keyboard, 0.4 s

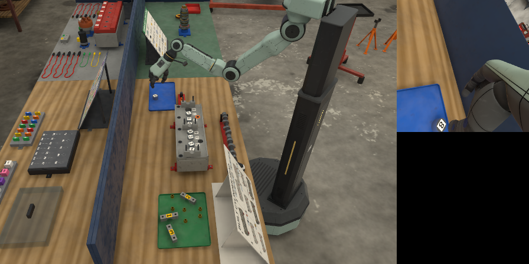R -221 1098 1638, -18 96 21, -73 1 -68, 35, tips 19 19 149, 20 93 150, 8 53 89, -13 48 79. Base. Camera 1247, 1 67 74, 100 -2 0

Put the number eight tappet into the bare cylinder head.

> a25 f64 w35 i3 q8 j3
